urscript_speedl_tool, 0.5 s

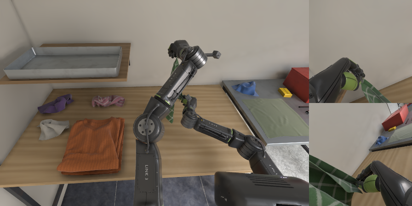R 171 598 757, -46 27 84, 88 0 48, 0, tips 15 41 125, 22 51 126, 4 51 126, -13 47 122, -28 49 110. L 120 341 746, -13 79 60, 16 62 -77, 0, tips 16 -51 119, 23 -55 125, 4 -57 126, -13 -51 122, -28 -53 109. Base. Camera 777, 1 65 76, 100 -1 0

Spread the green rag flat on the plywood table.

speedl(in_tool([0.000, 0.000, 0.000, 0.00, 0.00, 0.00]), a=5) # right
rq_move(255) # right
set_thumb([0.002, 0.015, -0.010]) # right
set_index([-0.001, -0.008, -0.004]) # right
set_middle([0.000, -0.004, -0.002]) # right
set_ring([0.000, 0.000, 0.000]) # right
set_little([0.000, 0.000, 0.000]) # right
speedl(in_tool([0.000, 0.000, 0.000, 0.00, 0.00, 0.00]), a=5) # left
rq_move(255) # left
set_thumb([0.000, 0.000, 0.000]) # left
set_index([0.000, 0.000, 0.000]) # left
set_middle([0.000, 0.000, 0.000]) # left
set_ring([0.000, 0.000, 0.000]) # left
set_little([0.000, 0.000, 0.000]) # left
set_base([0.000, 0.000, 0.000])
